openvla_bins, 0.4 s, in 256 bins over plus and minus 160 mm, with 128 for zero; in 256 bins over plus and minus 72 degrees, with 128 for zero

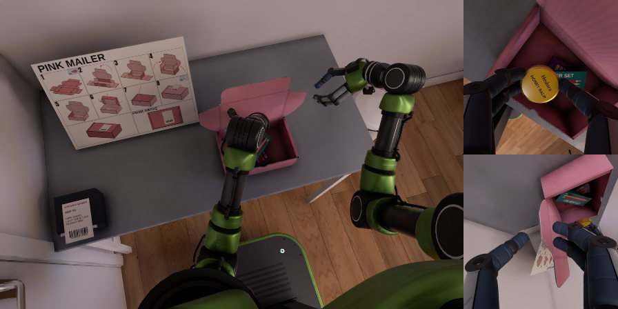R 265 -189 950, -72 26 64, -8 89 -45, 32, tips 0 -25 146, 12 24 147, -12 24 147. L 41 -39 965, -16 26 95, 65 -70 30, 44, tips 0 31 145, 12 -27 146, -12 -32 147. Base. Camera 1770, 5 -35 -94

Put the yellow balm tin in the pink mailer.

128 128 128 128 128 128 65 128 128 128 128 128 128 128 128 128 145 137 167 128 128 128 58 128 128 128 128 128 128 128 128 128 128 128 128
